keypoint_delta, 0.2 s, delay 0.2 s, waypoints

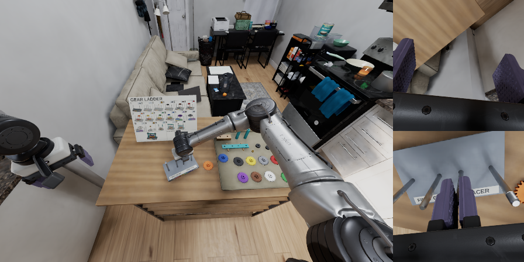R -78 633 355, -11 96 24, 90 0 44, 7. L -378 373 161, 0 100 0, -77 0 -64, 94. Base. Head -40 50. Camera 748, 0 77 64, 100 0 0

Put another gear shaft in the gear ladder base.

R501500501483499490513500506 L500501500 B500500500 E500500
